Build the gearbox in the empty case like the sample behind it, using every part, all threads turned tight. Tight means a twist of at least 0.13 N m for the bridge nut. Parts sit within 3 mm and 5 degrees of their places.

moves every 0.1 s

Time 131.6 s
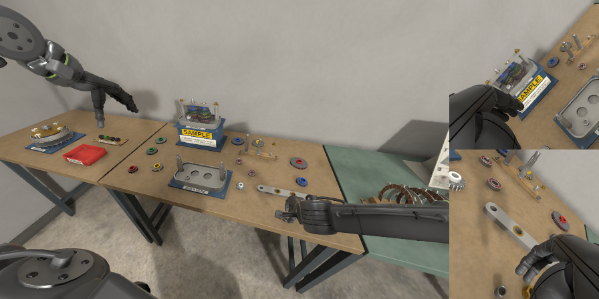C538 R561628317500600500527500596030t513518604i520561605m505560605r491534556l482533550e611545261 L433543340500600500461500408081t513510603i518411604m503410605r489410602l476412586e388520256

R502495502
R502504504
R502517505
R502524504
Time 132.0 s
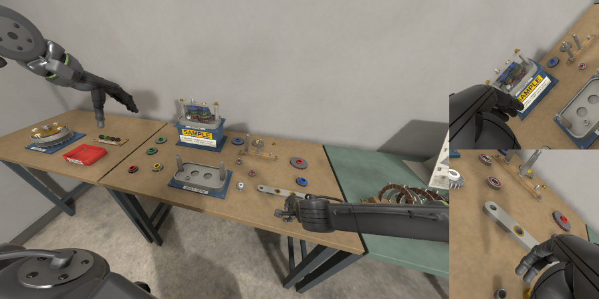C538 R561630319500600500527500596030t513518604i520561605m505560605r491534556l482533550e610546262 L433543340500600500461500408081t513510603i518411604m503410605r489410602l476412586e389520256

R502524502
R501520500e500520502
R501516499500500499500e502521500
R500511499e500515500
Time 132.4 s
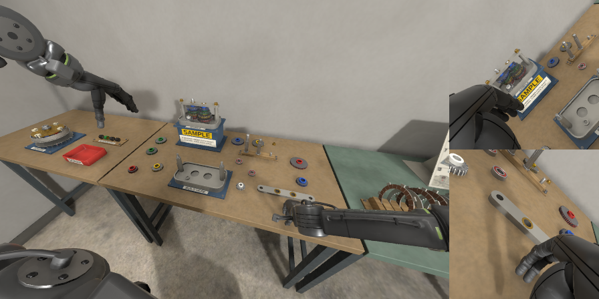C538 R561638320500600500527500596030t513518604i520561605m505560605r491534556l482533550e610553262 L433544340500600500461500408081t513510603i518411604m503410605r489410602l476412586e388520256

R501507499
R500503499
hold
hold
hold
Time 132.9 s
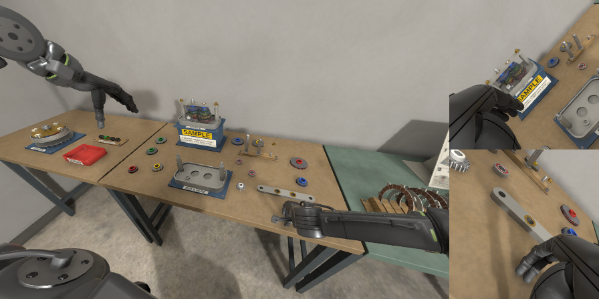C538 R561639320501600500527500596030t513518604i520561605m505560605r491534556l482533550e610555263 L433544340500600500461500408081t513510603i518411604m503410605r489410602l476412586e388520256

R500494498
R500488498500500501500
R499480496
R499475494
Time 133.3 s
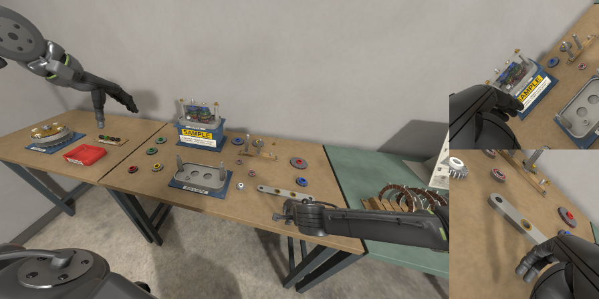C538 R561634319500600500527500596030t513518604i520561605m505560605r491534556l482533550e611553262 L433544340500600500461500408081t513510603i518411604m503410605r489410602l476412586e388520256

R499476493
R499481493
R500488495e502489497
R500493496
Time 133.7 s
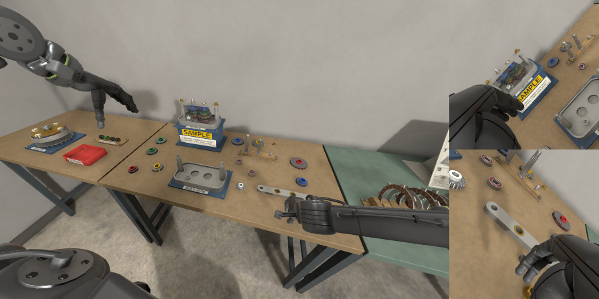C538 R561628317500600500527500596030t513518604i520561605m505560605r491534556l482533550e612549260 L433544340500600500461500408081t513510603i518411604m503410605r489410602l476412586e388520256

hold
hold
R501499499
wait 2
R502499501501495500500
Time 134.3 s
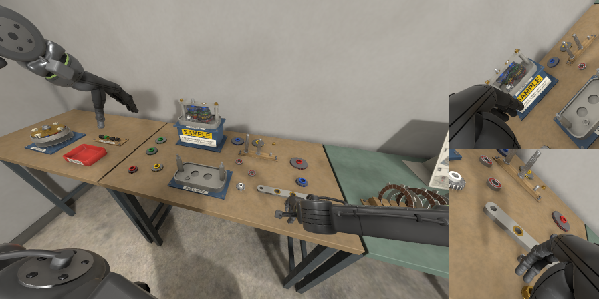C538 R561628317500600500527500596030t513518604i520561605m505560605r491534556l482533550e612548260 L433544340500600500461500408081t513510603i518411604m503410605r489410602l476412586e388520256

R503498505501489500500
R506497510501478500500
R509496515500469500500
R512496519499461500500e508494488
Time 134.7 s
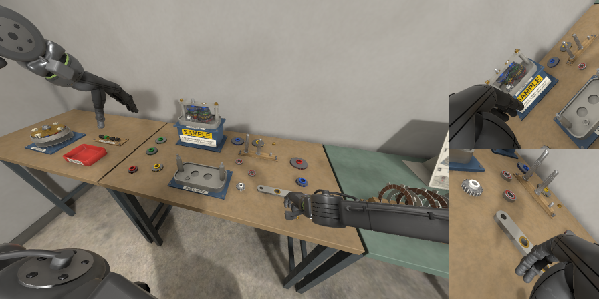C538 R563627322500600499498501600030t513518604i520561605m505560605r491534556l482533550e614546257 L433544340500600500461500408081t513510603i518411604m503410605r489410602l476412586e388520256

R513497521500457500500e506496491
R511498520501460501500e500495499
R510498518501465501500e494492506
R509498518502469500500e498510505
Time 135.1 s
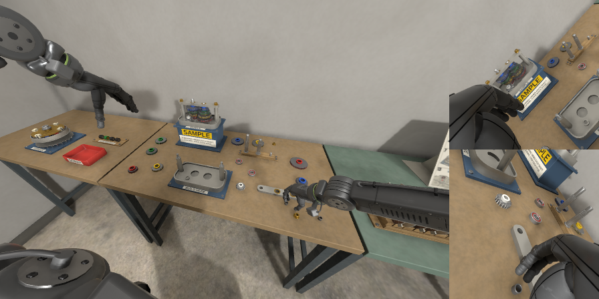C538 R567627329500600499452501588030t513518604i520561605m505560605r491534556l482533550e614544256 L433543340500600500461500408081t513510603i518411604m503410605r489410602l476412586e388520256

R509499518502469500500
R509501516501469501500
R508502511501472501500
R506502507501479501500
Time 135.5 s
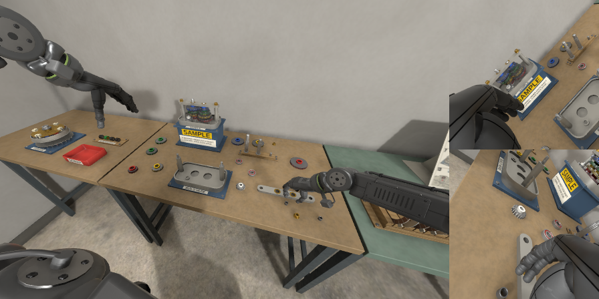C538 R570627335500600500424500565030t513518604i520561605m505560605r491534556l482533550e615556257 L433544340500600500461500408081t513510603i518411604m503410605r489410602l476412586e388520256

R503501504501487500500
R501500502500492500500
hold
hold
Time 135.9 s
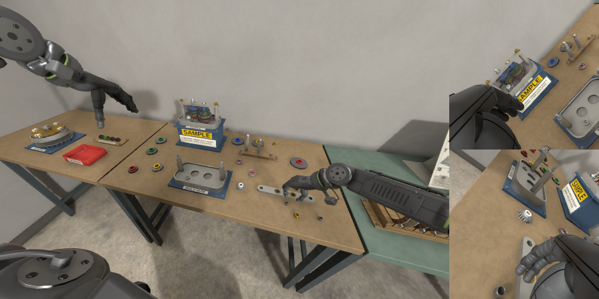C538 R570627336500600500418500558030t513518604i520561605m505560605r491534556l482533550e614560258 L433544340500600500461500408081t513510603i518411604m503410605r489410602l476412586e388520256

hold
R499497500
R497496500
R495505501
R495517501
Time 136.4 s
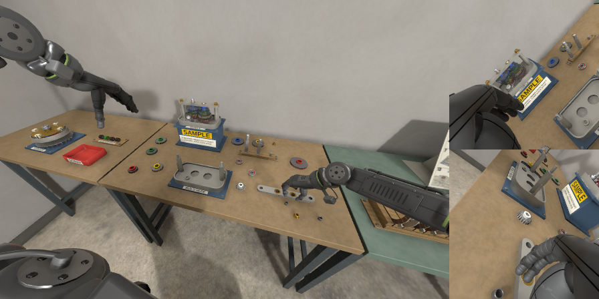C538 R569627336500600500418500558030t513518604i520561605m505560605r491534556l482533550e613560259 L433544340500600500461500408081t513510603i518411604m503410605r489410602l476412586e388520256

R497525501e493513507
R498525500
R499521500501500500500
R500516499
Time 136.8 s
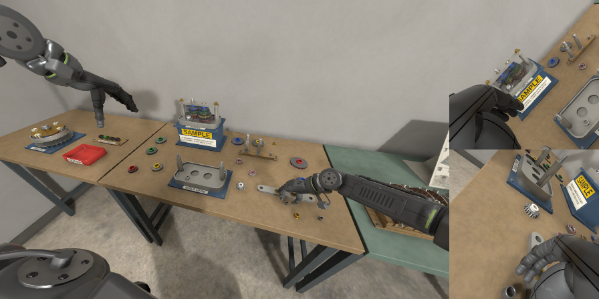C538 R568635337500600500418500558030t513518604i520561605m505560605r491534556l482533550e611564260 L433543340500600500461500408081t513510603i518411604m503410605r489410602l476412586e388520256

R500511498
R500506499
R500503499
hold
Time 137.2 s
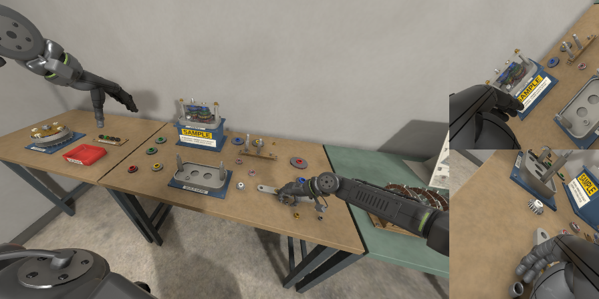C538 R568639337500600501418500558030t513518604i520561605m505560605r491534556l482533550e611566261 L433543340500600500461500408081t513510603i518411604m503410605r489410602l476412586e388520256

hold
hold
Rt500504500i500495500m500495500
hold
Rt500504500i500495500m500495500
